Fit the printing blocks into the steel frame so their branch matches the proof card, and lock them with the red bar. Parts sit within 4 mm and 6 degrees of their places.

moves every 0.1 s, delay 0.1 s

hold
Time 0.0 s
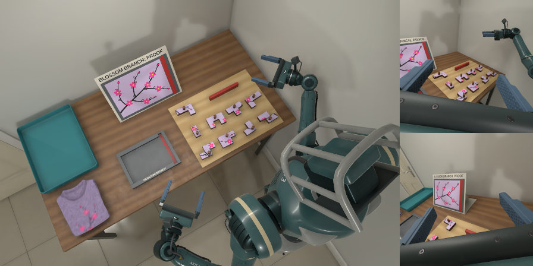C570 R563756422410515540541504591110e618788336 L492750298532508594594511467110e535779217

Re505501501
Re512502503
hold
hold
hold
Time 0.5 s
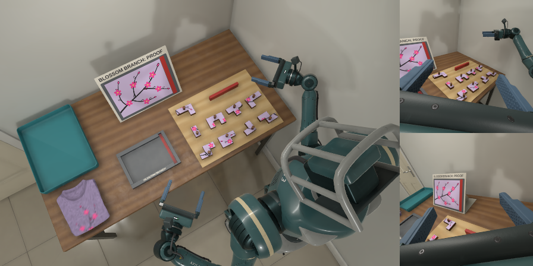C570 R563756422410515540541504591110e621788337 L492750298532508594594511467110e535779217

hold
B501503501
B502506502
B503510503
B503513504
B504517505
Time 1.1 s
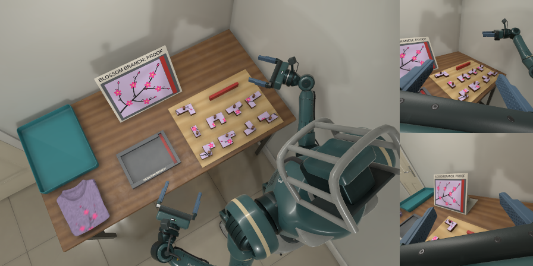C570 R558757421409515539540504591110e616788336 L488750296531508595594511468110e532779216

B505520507
B506523508
B507525508
B507527509
B508530510
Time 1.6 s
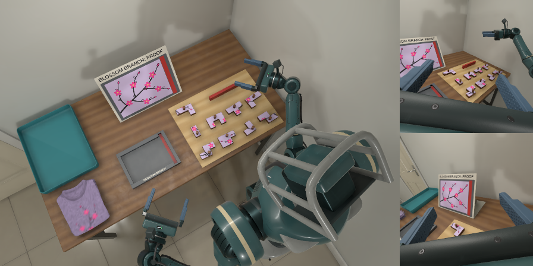C570 R541756416408515537538504593110e602788333 L475750290529508595595511471110e521779210

B508532510
B509534511
B509536512
B510537512
B510538512
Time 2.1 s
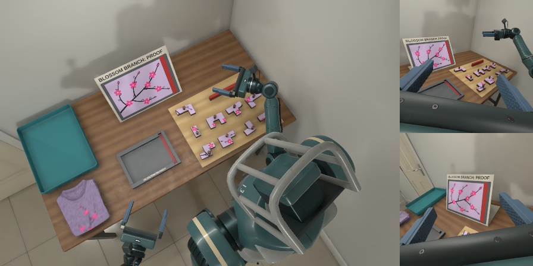C570 R516756408407515533534504594110e581788328 L456750279525508597596511475110e505779202

B510539512
B510539512
B510539513
B510539513
B510538513
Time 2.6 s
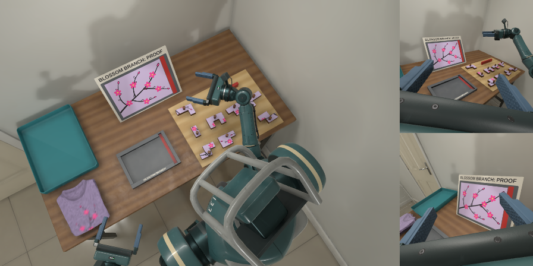C570 R489756399405515528529504596110e557788321 L435750267520508598597511479110e488779192

B510537512
B509536511
B509535511
B509533511
B508531510
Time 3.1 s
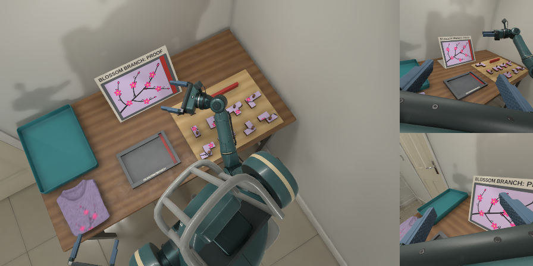C570 R464756388404515524525504597110e536788314 L416750254516508598598511484110e472779182

B507529509
B507526509
B506523508
B506520507
B505518505
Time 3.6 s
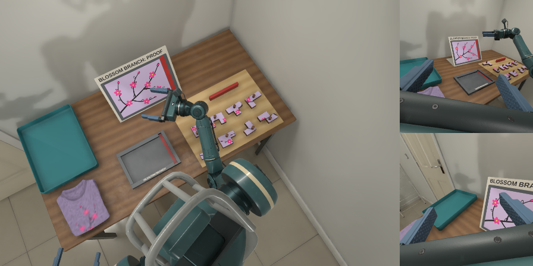C570 R447756381403515521522504597110e521788309 L403750245513508599599511487110e462779175

B504515504
B503511504
B502507503
B501504501
hold
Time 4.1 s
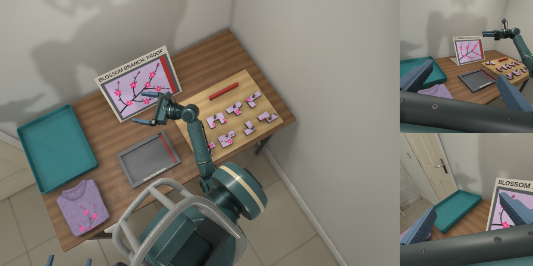C570 R440756378403515520521504598110e515788307 L398750242511508599599511488110e457779172

hold
hold
R500502500 L500502500
R500508500e500508500 L500508500e500508500
R500517500e500517500 L500517500e500517500
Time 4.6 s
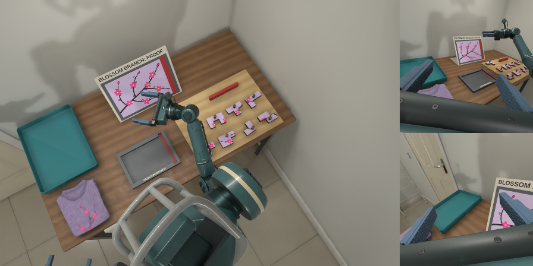C570 R440758378403515520521504598110e515789306 L398752242511508599599511488110e458780172

R500523500e500522499 L500523500e500522500
R500524500e501522499 L500524500e501522501
R500523500e501521499 L500523500e501521501
R500519500e500520501 L500518500e499520499
R500511500e498515502 L500510500e497515498
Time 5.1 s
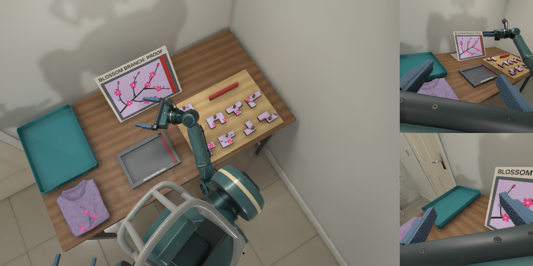C570 R440770378403515520521504598110e515801306 L398764242511508599599511488110e458792172

hold
hold
hold
hold
hold
hold
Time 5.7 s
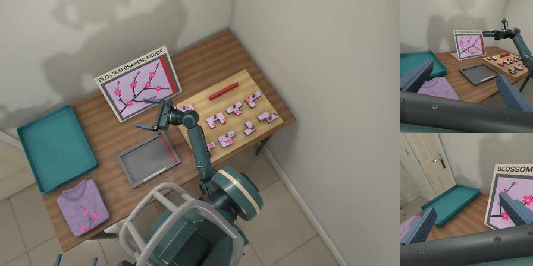C570 R440771378403515520521504598110e515803307 L398765242511508599599511488110e457793172

R499498500503499499500
R497495499507499498500
R496493499511498496500
R495491498516496494500
R494488498521495493500e509498519
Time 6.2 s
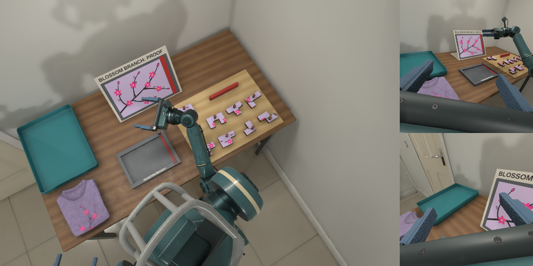C570 R439768377403517519517487598110e516802310 L398765242511508599599511488110e457793172

R493487496525495491500e511497522
R492486495529494490500e512495524
R492486494533493488500e513492526
R492487493536492487500e515490529
R493490493539490485500e517488531
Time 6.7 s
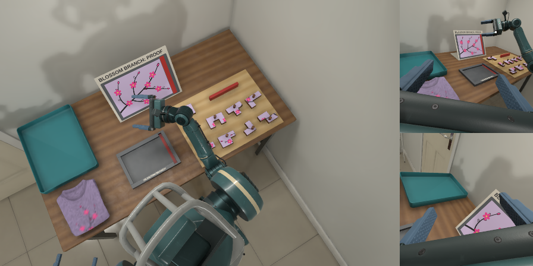C570 R435761374406526520497434575110e523799324 L398765242511508599599511488110e457793172

R494492493542489483500e518485533
R496495492545488482500e521482534
R498499493547487480500e524479534
R501504495548486478500e525475533
R506509498549485476500e528472532
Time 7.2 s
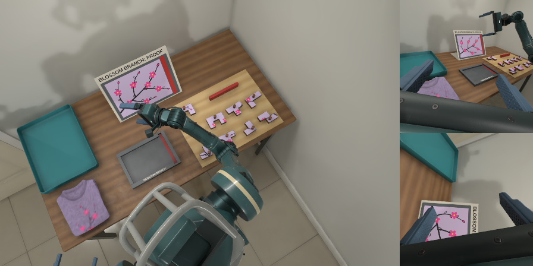C570 R433760371413540527457410496110e535788342 L398765242511508599599511488110e457793172

R511514502550485474500e530470530
R516517505550484472500e532466528
R522520509548483469500e533463524
R529523514546483467500e535461519
R535524518545483465500e537460515
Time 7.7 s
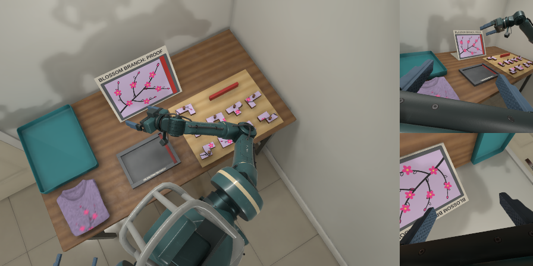C570 R444770375428552546439484422110e553770356 L398765242511508599599511488110e457793172

R542525521542483463500e538457511
R549525523539484462500e539457505
R556523525536484461500e539459498
R562521524532485460500e539462492
R567519523528487459500e539464487
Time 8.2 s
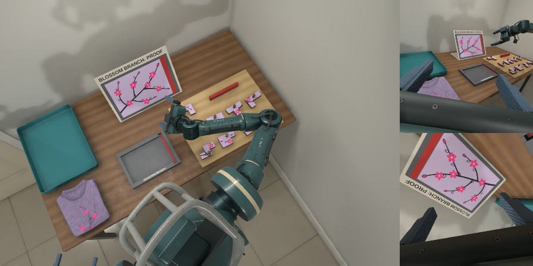C570 R472783387450556566488571430110e574747356 L398765242511508599599511488110e457794172

R570517520524488459500e536466483
R572515516520489460500e534467480
R573512511516490462500
R573510506512492463500
R571510501509493465500e529478470
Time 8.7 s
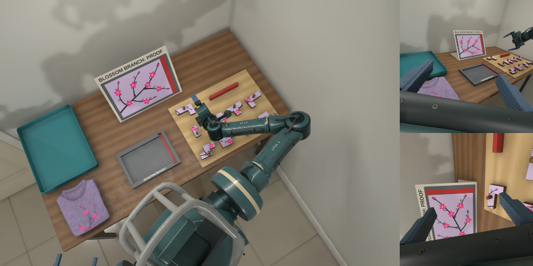C570 R512791394478558578557573462110e593729344 L398765242511508599599511488110e457793172

R567509496506493468500e525483467
R562508491504494471500e523486466
R557508487501495473500e518489468
R552508485500496475500e517492468
R545507484499497479500e515492470
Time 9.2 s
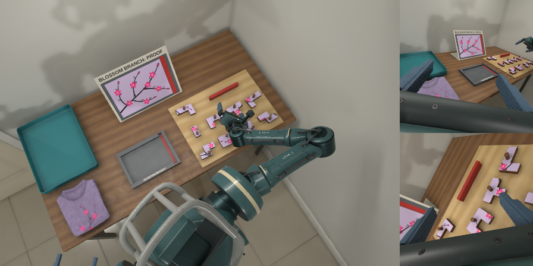C570 R545795388500560580591534475110e605722325 L398765242511508599599511488110e457793172

R539507482498497482500e511495472
R533506483497497484500e510495474
R527506484497498487500e509496477
R522506485497498490500e506498480
R517504487497498492500e504499483
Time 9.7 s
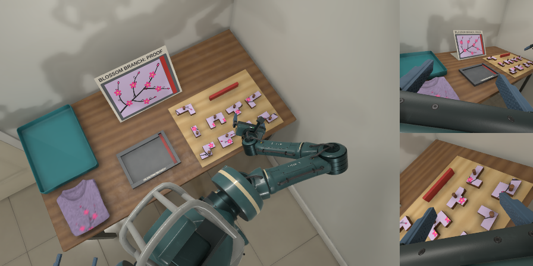C570 R562798379512562578598507479110e610719311 L398765242511508599599511488110e457793172

R512503491498499494500e503500488
R508503494499500496500e502501493
hold
R501500499
hold
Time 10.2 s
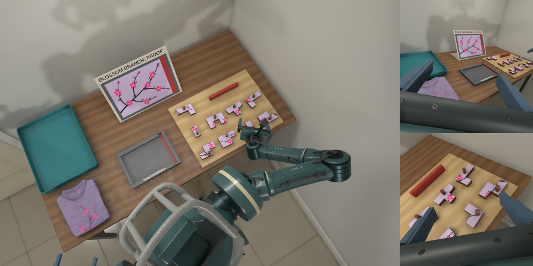C570 R566799376516563576598500480110e611719308 L398765242511508599599511488110e457794172

hold
R501506501499503500489
R502513502499507500469
R503519504500510500500
R504523504500513500460
R504526505499514500468e483513543
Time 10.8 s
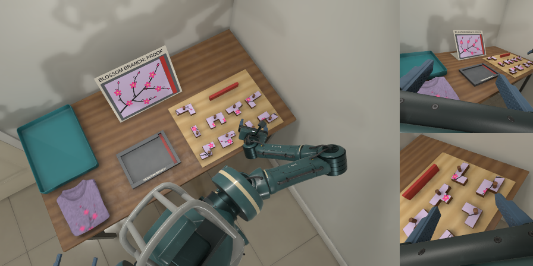C570 R567805377524563574595500469087e608725319 L398765242511508599599511488110e457794172

R504527505499515500460e478510546
R504526504499514500467e477510540
R503524503499513500468e478512534
R502518502500510500500e482509525
R501512502500507500500
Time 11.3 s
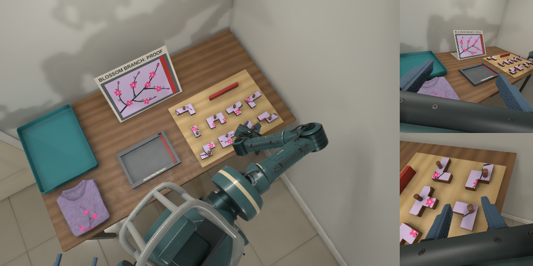C570 R569819379542563565584499446042e597731339 L398765242511508599599511488110e457793172

R501506501
hold
hold
hold
R503508503500501500500
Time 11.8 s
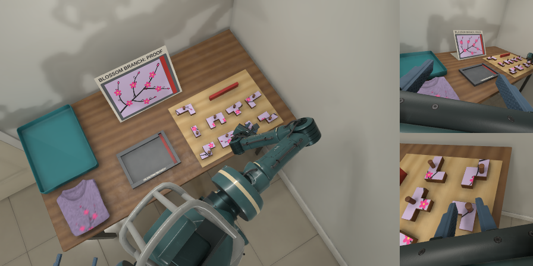C570 R569821380545563563582499442032e596731341 L398765242511508599599511488110e457793172

R506516507
R506519507
R504516505
R502509502
R500503500499500500500
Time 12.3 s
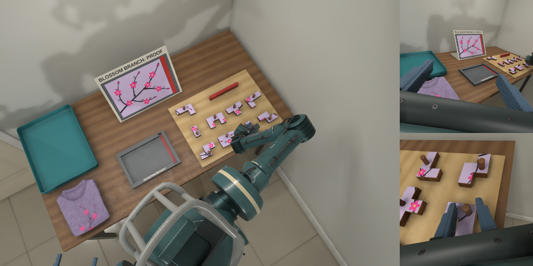C570 R572829382546563563581499442032e592734345 L398765242511508599599511488110e457793172

hold
R500499500500500500468
hold
R500500500
hold
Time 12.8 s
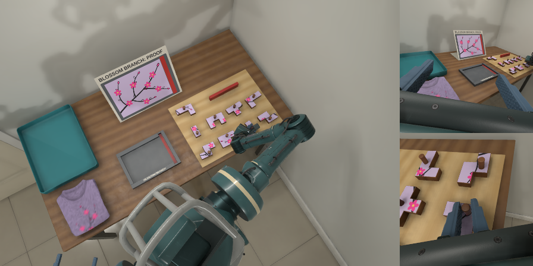C570 R572829382546563562581498441013e592734345 L398765242511508599599511488110e457793172

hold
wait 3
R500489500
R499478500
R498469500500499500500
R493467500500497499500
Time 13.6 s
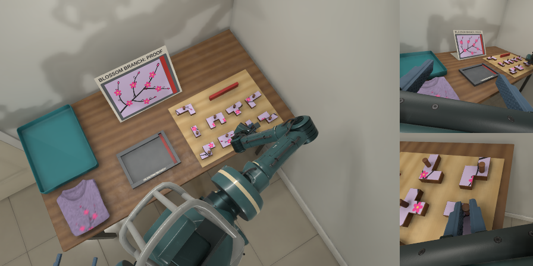C570 R571823382546564562581498442012e597730339 L398765242511508599599511488110e457793172

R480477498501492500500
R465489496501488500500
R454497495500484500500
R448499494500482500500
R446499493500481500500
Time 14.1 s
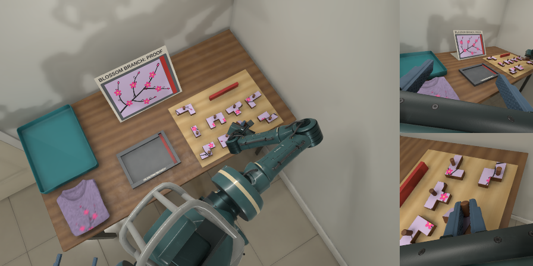C570 R555814381532564570592498460013e594732343 L398765242511508599599511488110e457793172

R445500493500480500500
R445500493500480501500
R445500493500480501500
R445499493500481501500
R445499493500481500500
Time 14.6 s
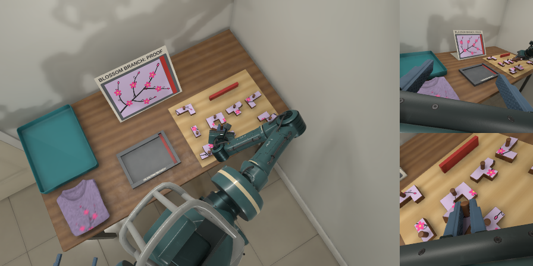C570 R525814377504564577600499496013e582739353 L398765242511508599599511488110e457793172

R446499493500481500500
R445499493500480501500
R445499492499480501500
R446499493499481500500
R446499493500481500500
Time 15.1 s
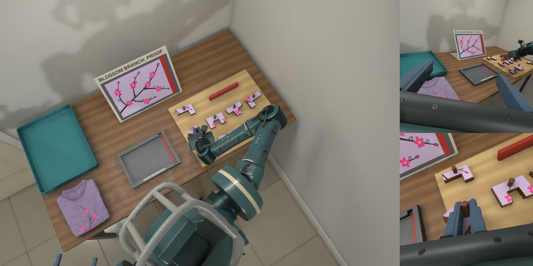C570 R495814374476564573595500532013e568744361 L398765242511508599599511488110e457793172

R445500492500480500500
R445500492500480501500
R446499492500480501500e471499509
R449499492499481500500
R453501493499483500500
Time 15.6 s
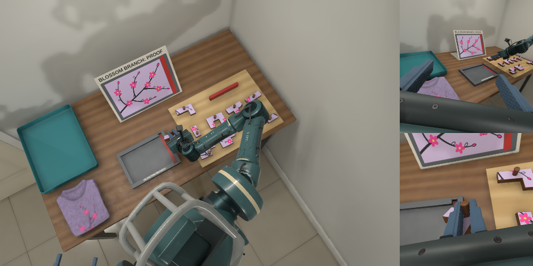C570 R465814370451564559577500564013e552745366 L398765242511508599599511488110e457794172

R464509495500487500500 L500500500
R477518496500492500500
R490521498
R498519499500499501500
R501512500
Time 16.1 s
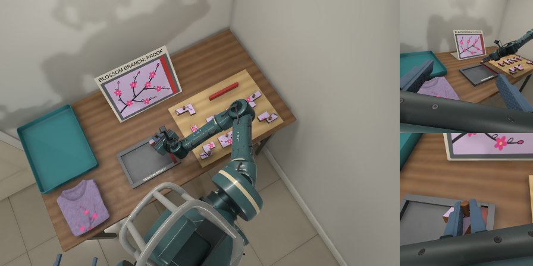C570 R451821368442564550565500576013e543749366 L398765242511508599599511488110e457794172

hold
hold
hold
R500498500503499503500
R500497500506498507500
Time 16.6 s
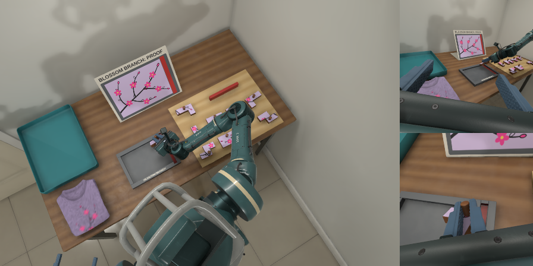C570 R451823368440562550564500576013e544750366 L398765242511508599599511488110e457794172

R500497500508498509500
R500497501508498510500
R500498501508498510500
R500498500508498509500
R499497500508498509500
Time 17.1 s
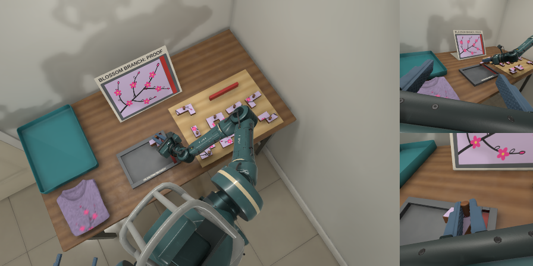C570 R451821368429543556561499579013e548757363 L398765242511508599599511488110e457794172

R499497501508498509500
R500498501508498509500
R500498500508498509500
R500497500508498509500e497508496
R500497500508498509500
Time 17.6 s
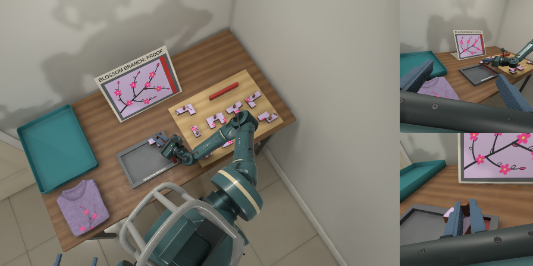C570 R451820368421522558558497581013e548762361 L398765242511508599599511488110e457793172

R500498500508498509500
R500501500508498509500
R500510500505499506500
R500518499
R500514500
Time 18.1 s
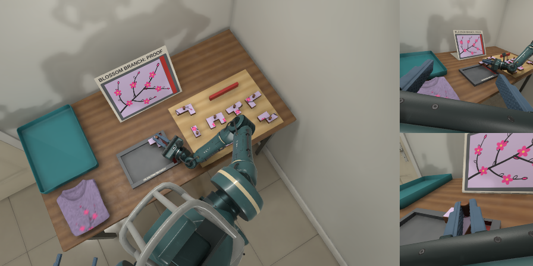C570 R451823368418505557557495582013e545768358 L398765242511508599599511488110e457793172

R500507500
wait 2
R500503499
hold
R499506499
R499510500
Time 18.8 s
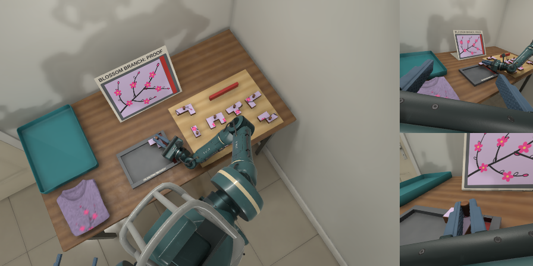C570 R450823368418507557556495582013e546768358 L398765242511508599599511488110e457793172

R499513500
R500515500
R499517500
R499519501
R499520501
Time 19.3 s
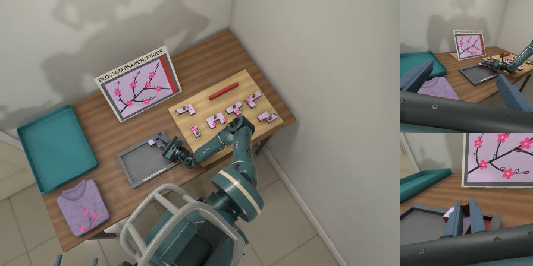C570 R450825369418512556556495583013e546767358 L398765241511508599599511488110e457793172

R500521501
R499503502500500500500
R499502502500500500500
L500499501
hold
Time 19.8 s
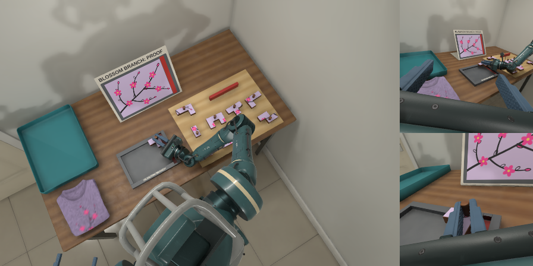C570 R449825369418514555555495583013e546767359 L398765242511508599599511488110e457794172

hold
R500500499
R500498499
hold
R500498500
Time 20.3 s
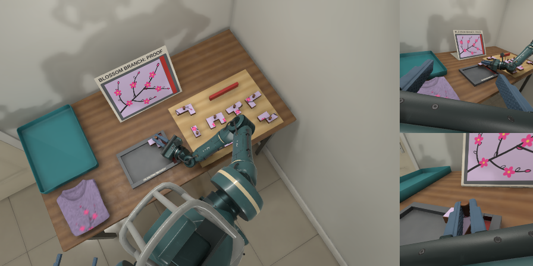C570 R449825369418513556555495583013e546767359 L398765242511508599599511488110e457793172

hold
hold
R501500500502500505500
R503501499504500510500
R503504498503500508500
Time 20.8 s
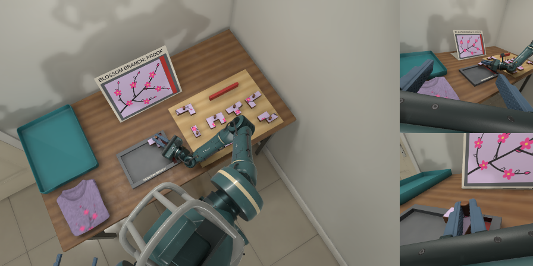C570 R450823369417506556556497583013e546768358 L398765241511508599599511488110e457793172

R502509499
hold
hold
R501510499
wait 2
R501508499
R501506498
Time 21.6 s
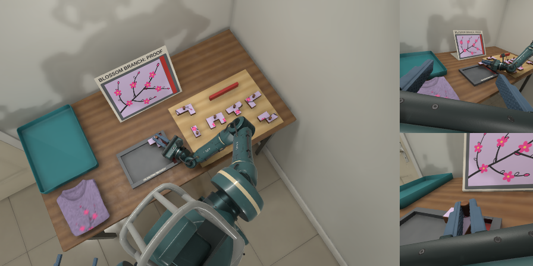C570 R450823369417506556556498583013e546768358 L398765241511508599599511488110e457793172

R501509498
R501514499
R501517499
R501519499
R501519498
